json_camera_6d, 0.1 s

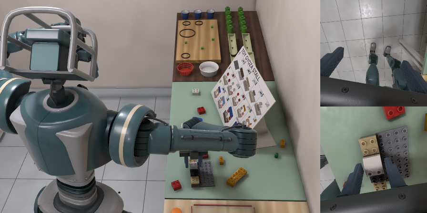R 135 235 1556, 6 76 65, 100 -7 -2, 42. L -317 -142 1578, 6 76 65, 92 20 -32, 110. Base. Camera 1257, -6 -75 -65
{"right": {"position": [0.135, 0.235, 1.556], "rotation": [-0.031, -0.649, 0.760, 0.998, -0.068, -0.018], "gripper": 0.042}, "left": {"position": [-0.317, -0.142, 1.578], "rotation": [0.376, -0.623, 0.686, 0.925, 0.203, -0.323], "gripper": 0.110}, "base": [0.000, 0.000, 0.000]}

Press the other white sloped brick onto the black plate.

{"right": {"position": [0.134, 0.228, 1.550], "rotation": [-0.044, -0.648, 0.760, 0.997, -0.077, -0.007], "gripper": 0.042}, "left": {"position": [-0.317, -0.142, 1.578], "rotation": [0.376, -0.623, 0.686, 0.925, 0.202, -0.323], "gripper": 0.110}, "base": [0.000, 0.000, 0.000]}
